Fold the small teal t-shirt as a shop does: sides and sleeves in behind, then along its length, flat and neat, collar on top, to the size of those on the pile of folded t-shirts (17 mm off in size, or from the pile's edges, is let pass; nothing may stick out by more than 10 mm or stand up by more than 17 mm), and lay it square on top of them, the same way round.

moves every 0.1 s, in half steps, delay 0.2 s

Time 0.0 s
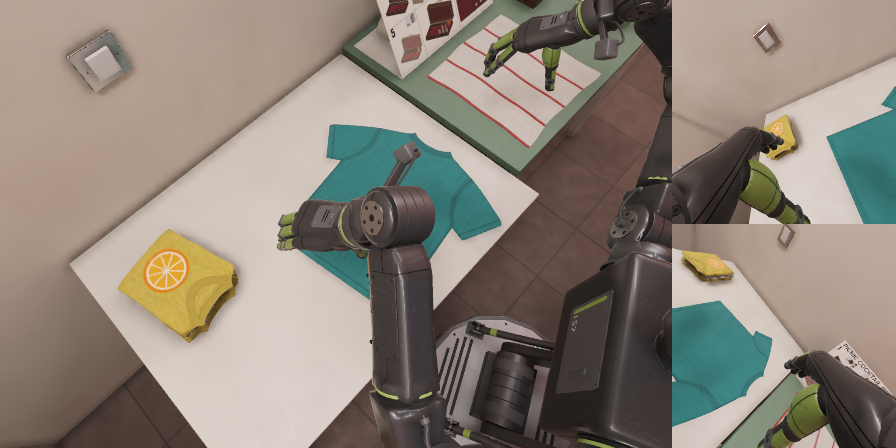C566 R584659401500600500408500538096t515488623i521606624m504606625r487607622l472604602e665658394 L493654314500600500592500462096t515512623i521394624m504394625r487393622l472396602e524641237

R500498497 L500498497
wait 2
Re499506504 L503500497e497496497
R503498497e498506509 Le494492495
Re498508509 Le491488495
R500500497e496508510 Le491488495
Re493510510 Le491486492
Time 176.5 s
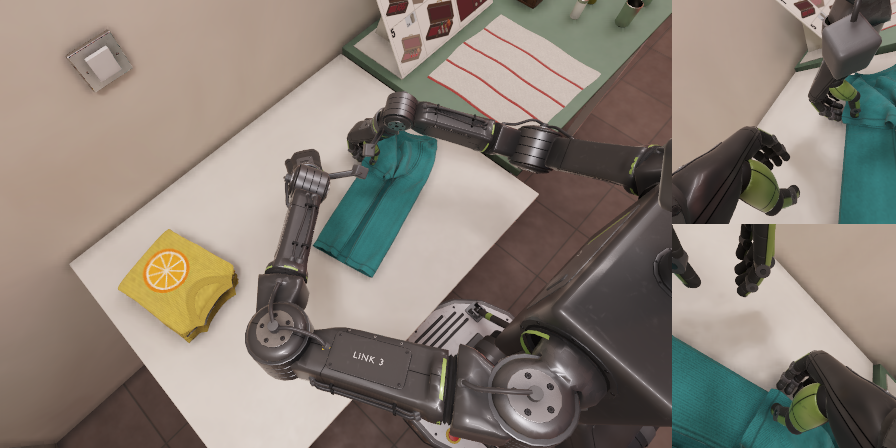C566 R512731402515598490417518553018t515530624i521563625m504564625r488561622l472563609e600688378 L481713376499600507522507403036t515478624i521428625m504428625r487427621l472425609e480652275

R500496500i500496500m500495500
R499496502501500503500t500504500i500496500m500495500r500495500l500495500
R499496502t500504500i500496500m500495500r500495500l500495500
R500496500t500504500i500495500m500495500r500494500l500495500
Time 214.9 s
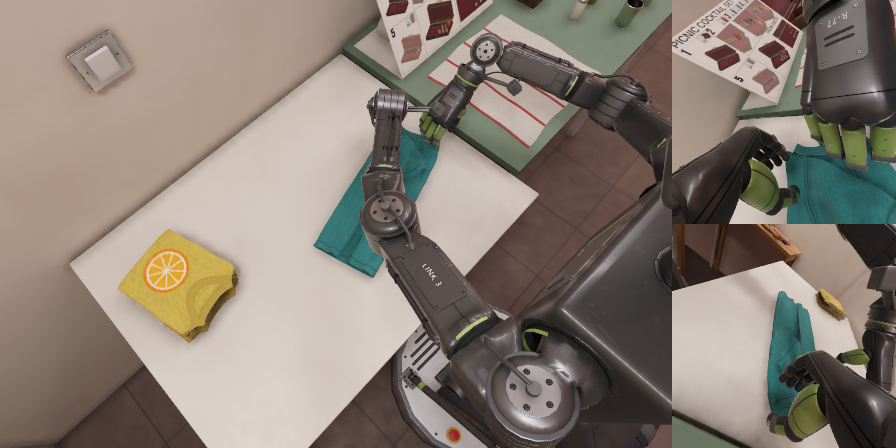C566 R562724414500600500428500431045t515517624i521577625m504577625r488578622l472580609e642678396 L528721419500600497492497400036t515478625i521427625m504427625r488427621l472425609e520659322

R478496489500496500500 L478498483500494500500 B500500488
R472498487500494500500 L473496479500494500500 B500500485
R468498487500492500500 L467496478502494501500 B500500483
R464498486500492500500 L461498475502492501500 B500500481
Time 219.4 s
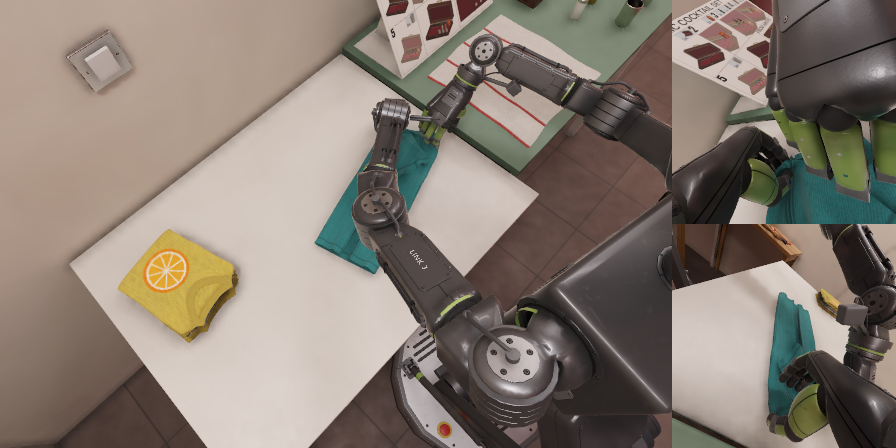C566 R561724414500600500428500431045t515517624i521577625m504577625r488578622l472580609e638677391 L532731425500600502489502401005t516458620i521439624m504437624r488439621l472437609e516665327

Lt501495499m500503500r500502500l500502500
Li500504499
L501500496502500498500m500503499
Lt500494498i499505499r500501500l501501500
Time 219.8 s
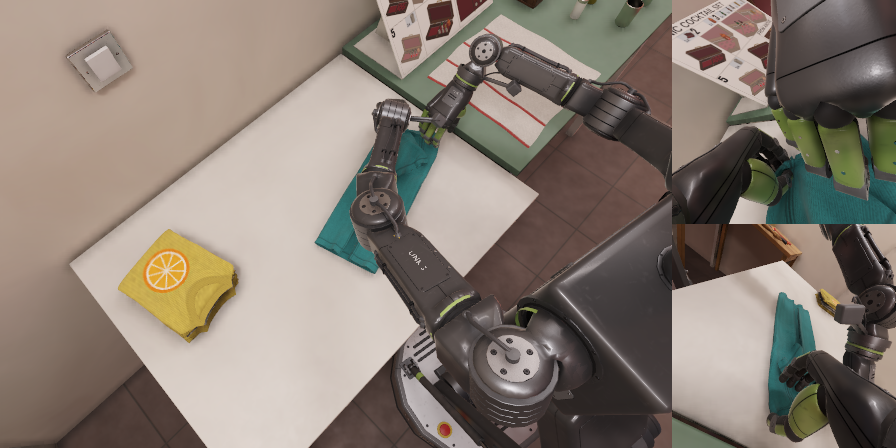C566 R561724414500600500428500431045t515517624i521577625m504577625r488578622l472580609e638677391 L532731425500600503489503401003t516457621i521440624m504438624r488440621l472438609e516665327

Lm500503499r500501500l501501500
Li499505499
L499498496i500506499r500501500l500501500
L497496495502504500500t501493498r500501500
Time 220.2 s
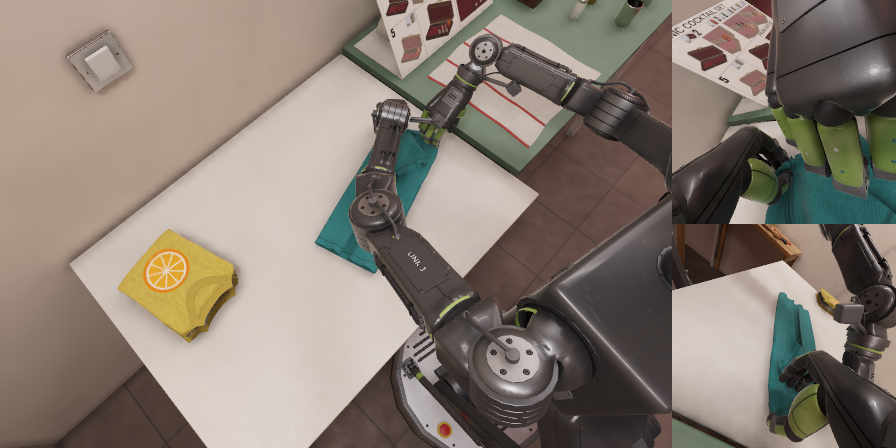C566 R561724414500600500428500431045t515517624i521577625m504577625r488578622l472580609e638677391 L532731425501600504489504401002t516457621i520440624m504440624r488442621l473440609e515666327

L497492495504508501500m501503499l500501500
L496488497506510499500i500506498r500501500l500501500
L496484497508510499500t501492497m500504499r500502500l500502500
L496484497506508499500
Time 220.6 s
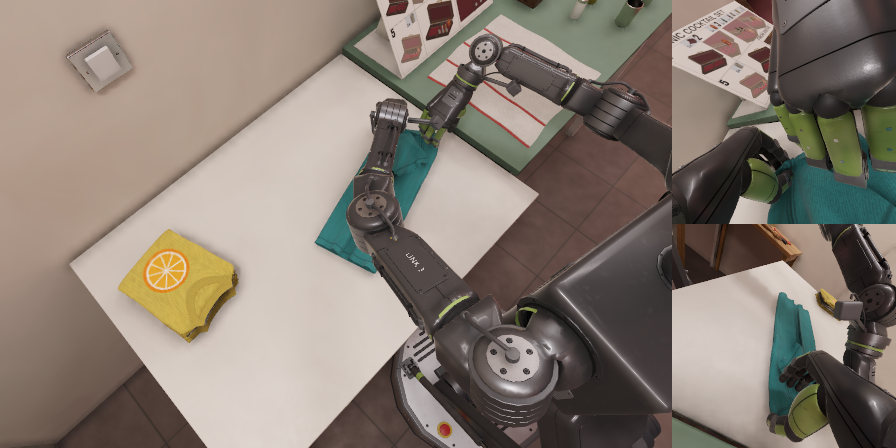C566 R561724414500600500428500431045t515517624i521577625m504577625r488578622l472580609e638677391 L532730425501600506484506401001t516457622i521441625m504440624r488443621l473441609e514666326

L496486497506508499500i500507498
hold
hold
L501498496500500498500i499507498
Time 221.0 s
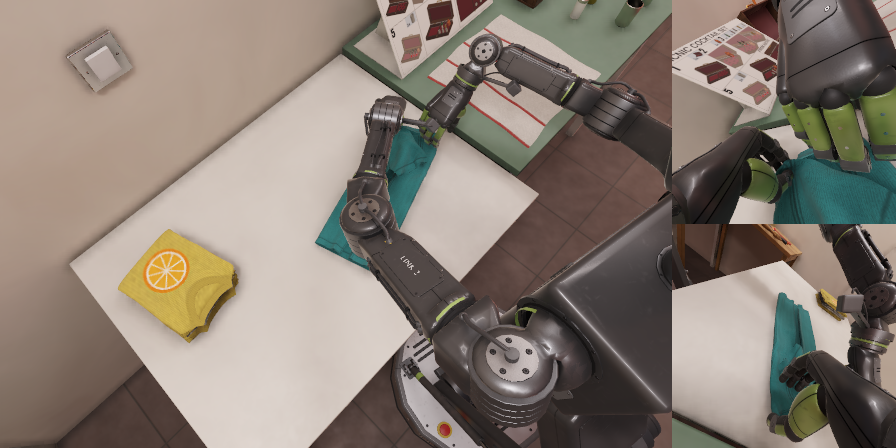C566 R561724414500600500428500431045t515517624i521577625m504577625r488578622l472580609e638677391 L531728425502599510479511403000t516457622i521441625m504441624r488444621l472442609e511666324

Lr500501500l500501500
Lt500491497m501503499
L501496496
hold
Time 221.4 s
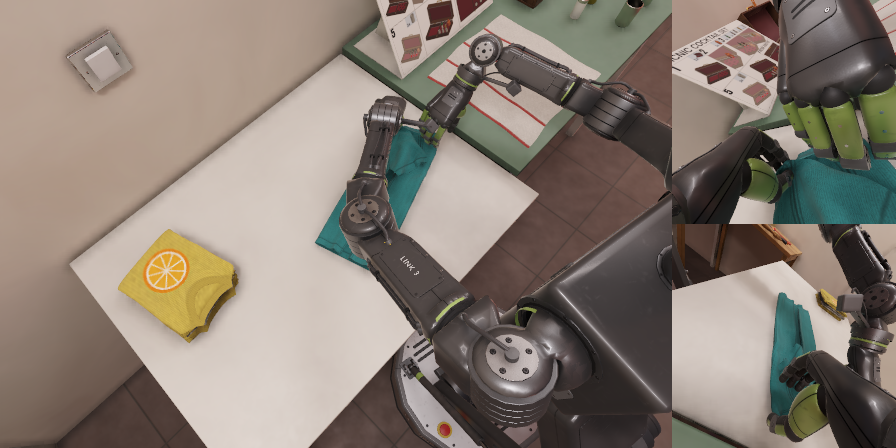C566 R561724414500600500428500431045t515517624i521577625m504577625r488578622l472580609e638677391 L531728425503599510479511403000t516457622i521441625m504441624r488445621l472443609e511666324

Li500508497m500504499
R499498496 Lt501491496
R493498493 Lr500501500
R488498488502500502500 Ll500501500
R484498487503500505500
R484500485503500505500
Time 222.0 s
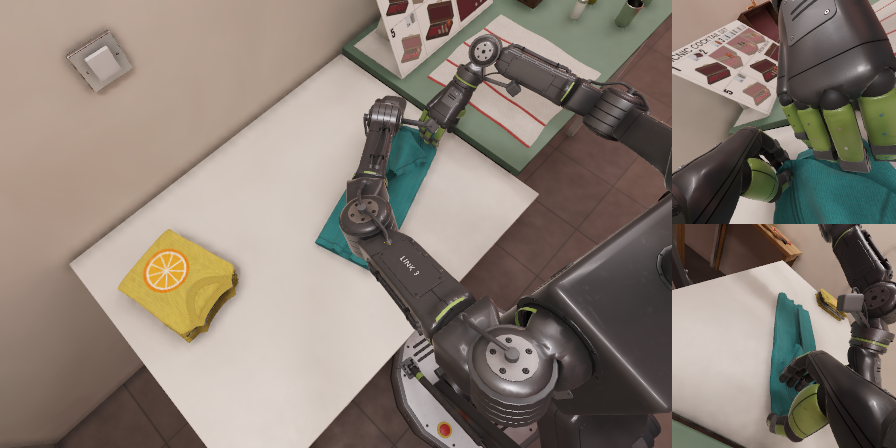C566 R561724413500600500428500431045t515517624i521577625m504577625r488578622l472580609e638678391 L531728425502599510479511403000t516457622i521442625m504442625r488445621l472443609e511666324

R482500485504500503500
R482502485504500503500
R484504487505502505500
R485504490505502505500
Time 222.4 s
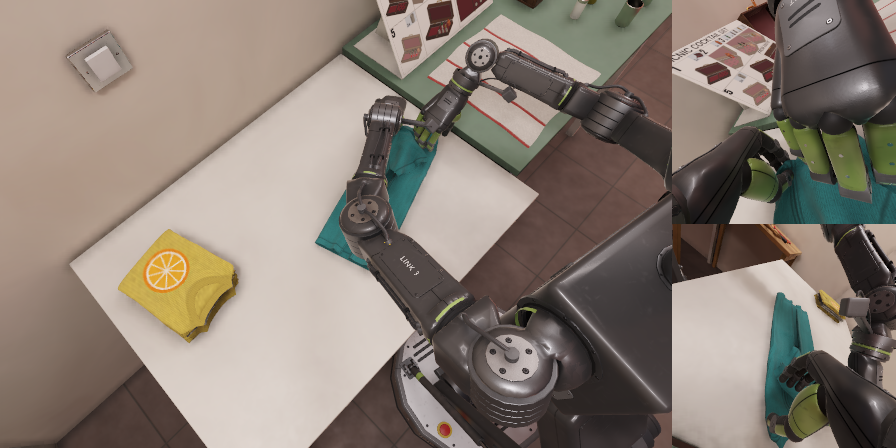C566 R557725411497600503428500431045t515517624i521577625m504577625r488578622l472580609e637679390 L531728425502599510479511403000t516457622i521442625m504442625r488446621l472444609e511666324

R491506495
R492508497
R494512497498500500500
R494514499
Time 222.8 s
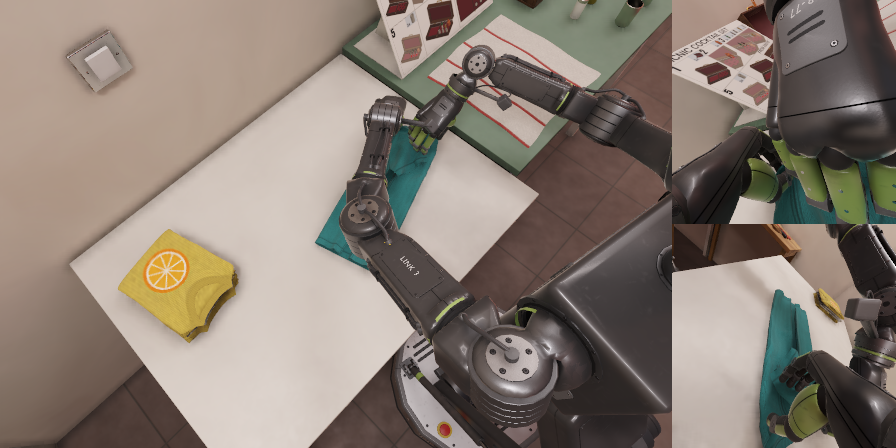C566 R554726409494600505427500431045t515517624i521577625m504577625r488578622l472580609e637680389 L531728425502599510479511403000t516457622i521442625m504442625r488446621l472444609e511666324

R496516499498500498500
R496514497498500498500
R498512498498500498500
R498512498t500501500r500495500l500495500
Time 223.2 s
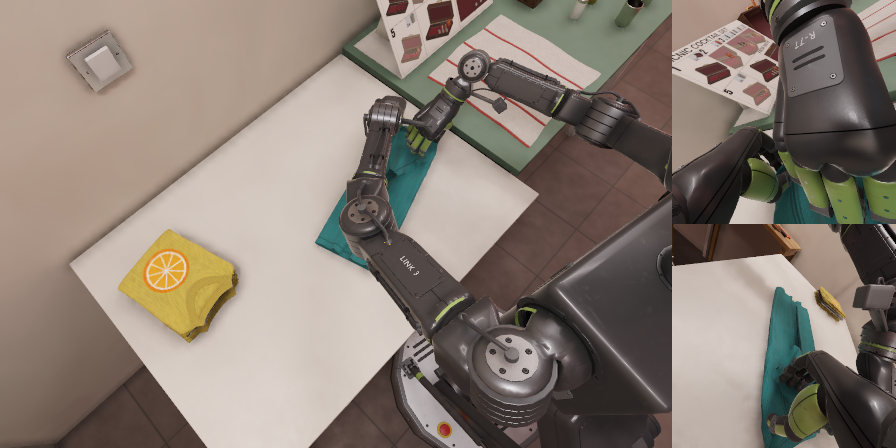C566 R553730409495600504427499431045t515517624i521577625m504577625r488578622l472580609e634681388 L531728425502599510479511403000t516457622i521442625m504442625r488446621l472444609e511666324

R500508498498500500500t500508499i500496500m500498500r500494500l500494500
R500504498t501516497i500492499m500496499
Rt501521496i500489498m500494499r500497500l500497500
R502502498500500500500t501517496i500489498m500493499r500497500l500497500
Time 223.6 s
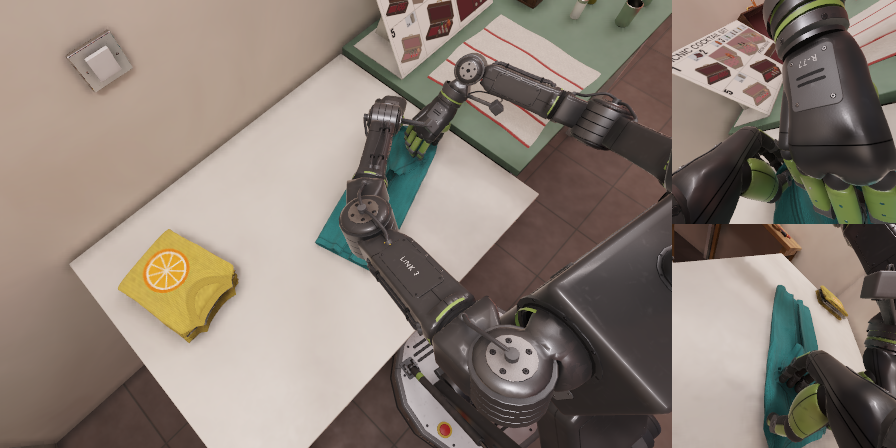C566 R552732409496600502427498431040t515520624i521576625m504576625r488573622l472575609e632681388 L531728425502599510479511403000t516457622i521442625m504442625r488446621l472444609e511666324

R502502498t501511497i500491498m500494499r500496500l500496500
R502502498500500500500t501507498i500493499m500494499r500495500l500495500
Ri500493499m500495500r500495500l500495500
R502500498500500500500t500504499m500496500l500496500
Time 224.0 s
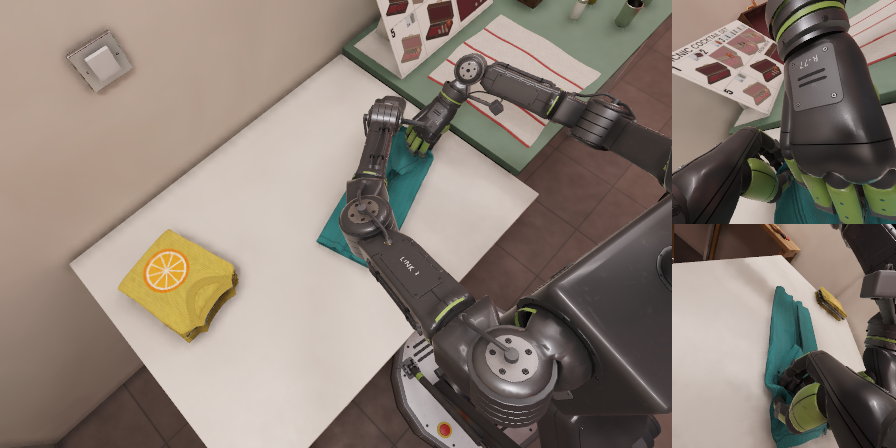C566 R552732409495600502427498431014t516539620i521566624m504570624r488570622l472572609e632682388 L531728425503599510479511403000t516457622i521442625m504442625r488446621l472444609e511666324

Rt500505499i500494499m500496500r500496500l500496500
R502500498500500500500m500496500
Rt501506499i499494499r500497500l500497500
R502502498500500500500i499494499m500496500r500497500l500497500
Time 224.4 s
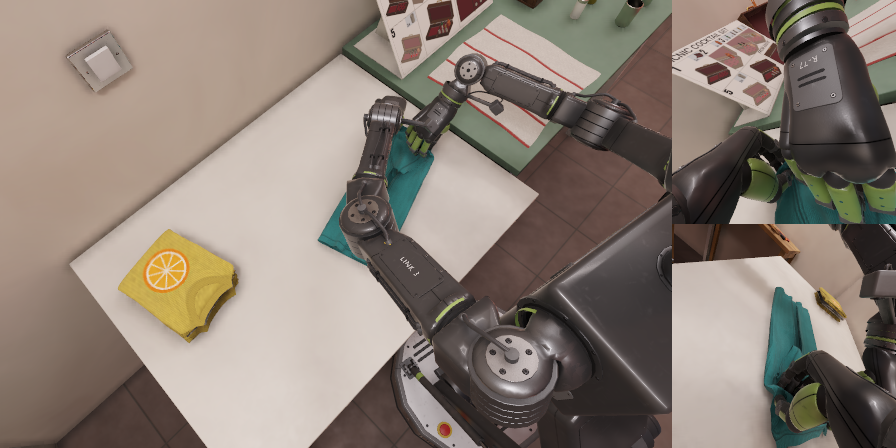C566 R552732409495600501428497431007t516541620i521562624m504565624r488564622l472566609e632682388 L531728425502599510479511403000t516457622i521442625m504442625r488446621l472444609e511666324

Rt501506498i499493498
R502500498500500500500t501507497i500493498m500496499r500497500l500497500
Rt501508497i500492498m500496499r500497500
R502502500500500500500
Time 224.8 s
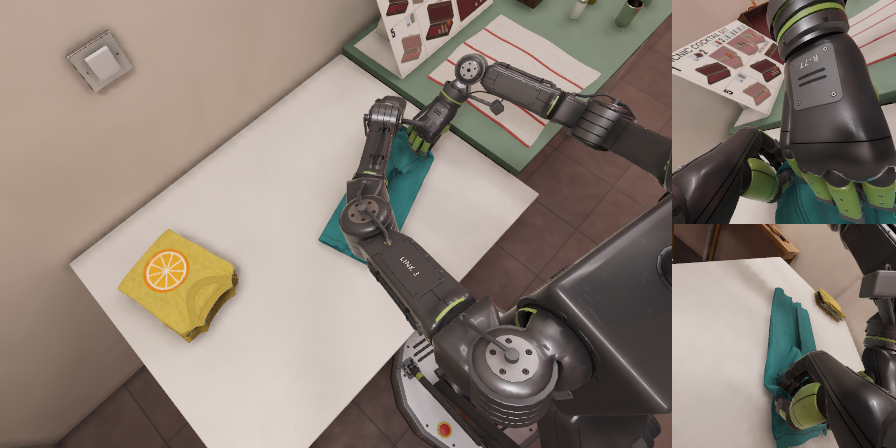C566 R552732409494600501428496431005t516542621i520561624m504563624r488561622l472562609e633682388 L531728425502599510479511403000t516457622i521442625m504442625r488446621l472444609e511666324

Rm500496499
R502500498500500500500t501509497r500498500l501499500
Ri500492498
R502502498498500500500m500496499l500499500
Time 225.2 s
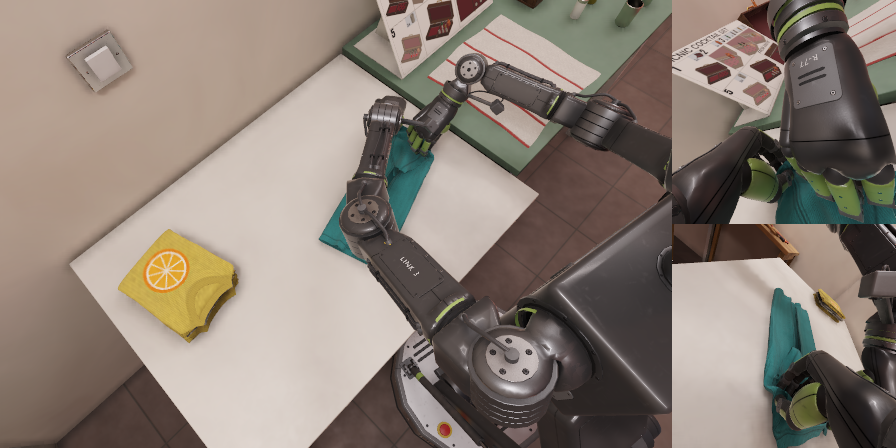C566 R552732409494600500428496431004t516542621i521560624m504561624r488559622l472561609e632682388 L531728425502599510479511403000t516457622i521442625m504442625r488446621l472444609e511666324

Rr500498499l500499500
R502502498500502500500t501510496i499491497m500495499l500498500
Rr500498499
hold
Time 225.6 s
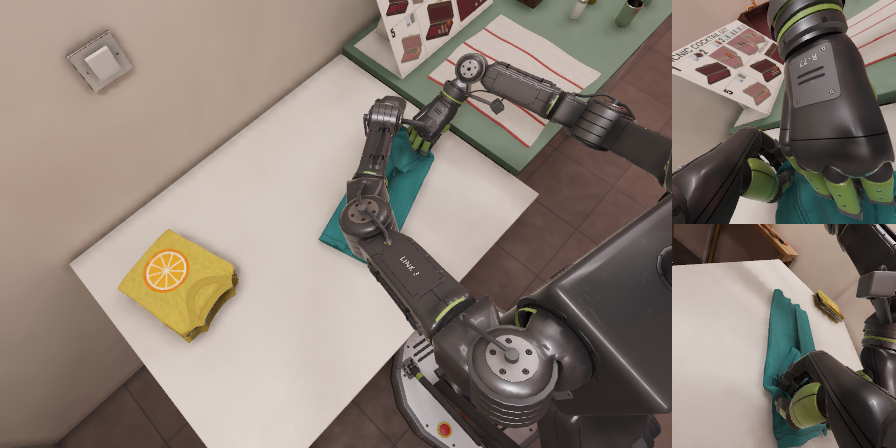C566 R552732409493600499428494431003t516542621i521559625m504560624r488558622l472559609e632682388 L531728425502599510479511403000t516457622i521442625m504442625r488446621l472444609e511666324

R502498498r500498500
R502492498i500491497
R502486498
R501482496t502511496
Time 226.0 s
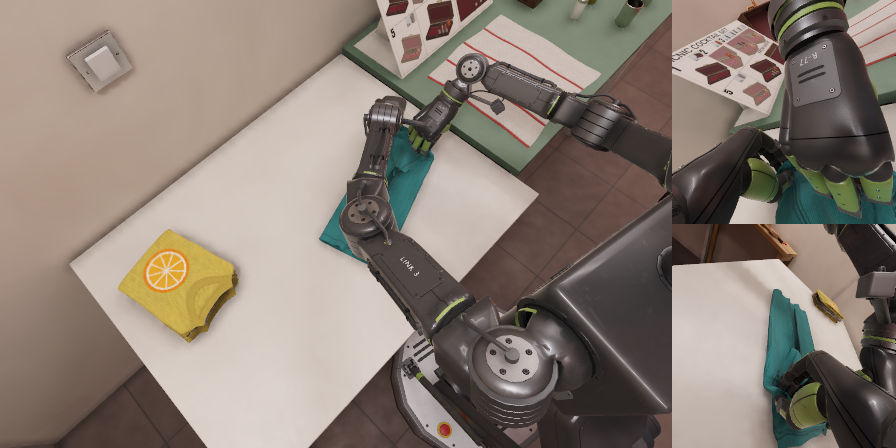C566 R552732409493600499427495432003t515542621i521559625m504560625r488557622l473558609e633682388 L531728425502599510479511403000t516457622i521442625m504442625r488446621l472444609e511666324

R501482496
R500484498
R500488498i499491497m500496498l500499500
Rt501511496
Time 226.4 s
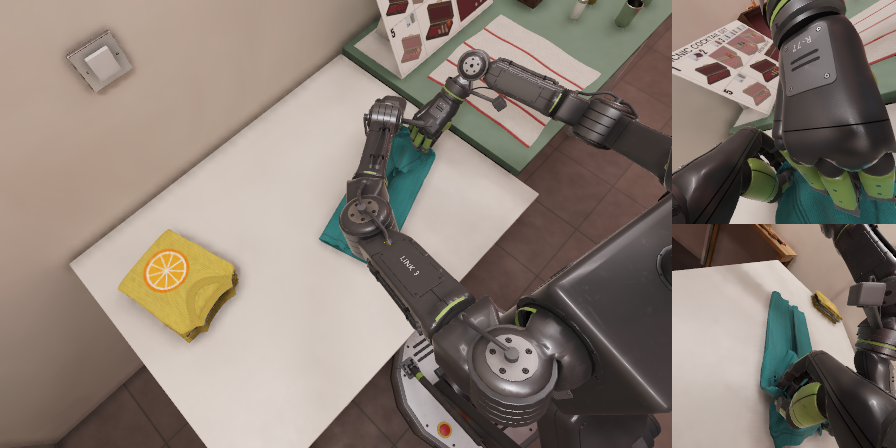C566 R552729409493600499427495432002t516542622i521559625m504560625r488556622l473558609e633681388 L531728425502599510479511403000t516457622i521442625m504442625r488446621l472444609e511666324

Ri499490497r500498500
hold
Rt502512496m501495499 L501496496
R501488496502498498500 L501486494502504500500
R499478496l500499500 L499474494504506501500
R497472493505498497500t502513495i500489496m500495498r500498499 L497466491504506499500
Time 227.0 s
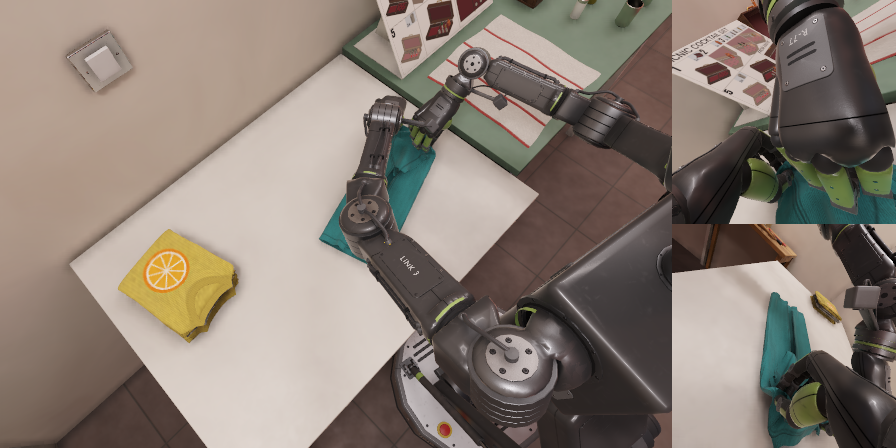C566 R552728409493600499427495432002t515542622i520559625m504559625r488556622l472557609e634681388 L531728425502599510479511403000t516457622i521442625m504442625r488446621l472444609e511666324

R497472491505498497500m500494498 L497462491504506499500e481484493
R498470490505496497500l500499500 L496460489504506499500e477482490
R496468489505496497500 L494460485505504497500e474486486
R494466485505498495500i499489496r500498500 L493460483507504497500
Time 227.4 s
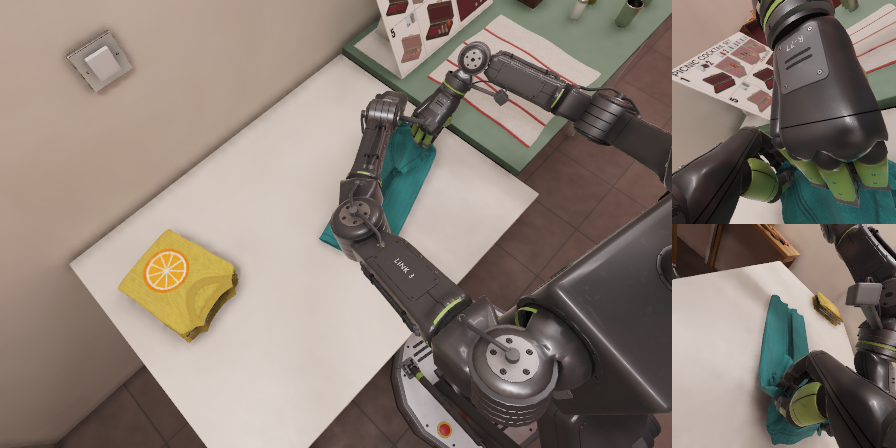C566 R552723409496600502429498430002t516542622i521559625m504559625r487555622l472556609e633679390 L531721424503599514474514405000t516457622i521442625m504442625r488446621l472444609e506663322

R491464480505498495500t501514494 L491458480506504499500
R489464478505496497500 L490458474506506499500
R490466476505496497500 L488458472507506497500
R488468472505496495500 L485458467507504497500
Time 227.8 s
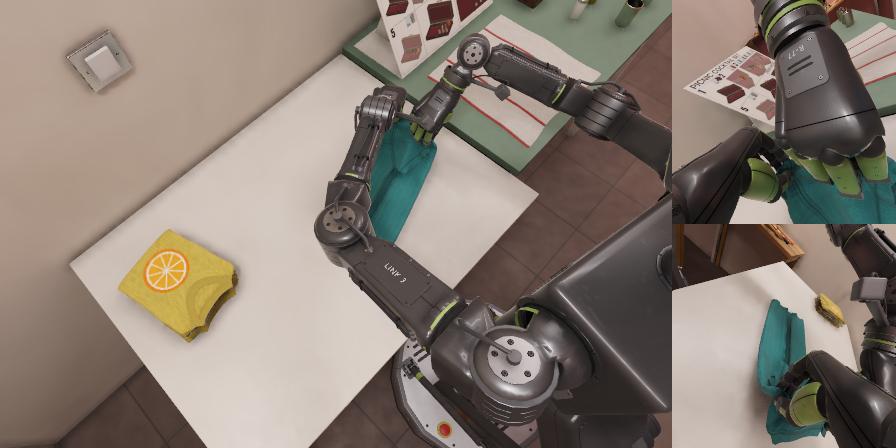C566 R551716406498600506430503429002t516542622i521559625m504558625r487554622l472555609e633677391 L529714422505598517471518406000t517457622i521442625m504442625r488446621l472444609e500661318

R485468469505496495500 L483458465507504497500
R483468465507496495500 L480462460507504497500
R481470463507496495500 L478466456507506497500
R480474460507496495500 L477468454507506497500
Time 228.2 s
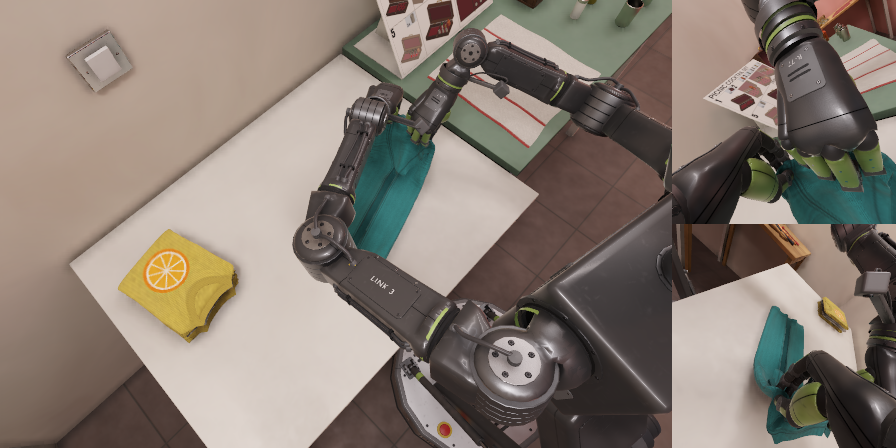C566 R548710401501600509433508427002t516542622i521559625m504558625r487553622l472555609e630674392 L526705415507597522468523408000t517457622i521442625m504442625r488446621l472444609e492659311

R480478458505496495500 L477470452507504497500e467490452
R478478456505496497500 L475474450507504497500
R479482454507496497500e472486500 L476478448507504497500
R479488452507496495500 L474486447507504497500
